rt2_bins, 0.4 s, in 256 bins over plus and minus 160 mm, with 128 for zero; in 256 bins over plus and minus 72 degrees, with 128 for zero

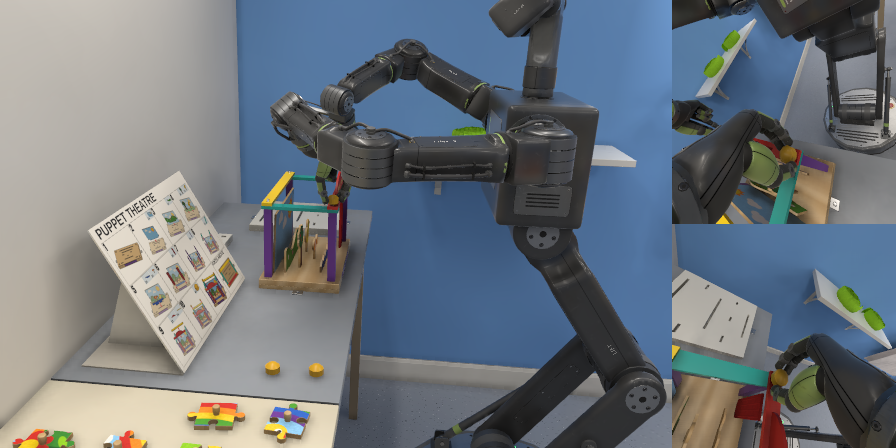R 440 -261 1028, 0 -1 -100, -29 -96 0, 23, tips 15 27 124, 24 65 125, 6 64 126, -10 43 56, -22 42 51. L 442 10 1029, 0 1 -100, 74 67 0, 23, tips 15 -27 124, 24 -65 125, 6 -65 125, -10 -43 56, -22 -41 51. Base. Camera 302 1310 1413, 10 -94 -32, -99 -11 2

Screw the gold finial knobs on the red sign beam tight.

0 128 128 128 129 127 172 156 128 124 128 128 134 128 128 134 128 128 126 134 128 126 133 128 129 128 128 128 171 154 128 132 128 128 122 128 128 123 128 128 130 134 128 130 133 128 128 128
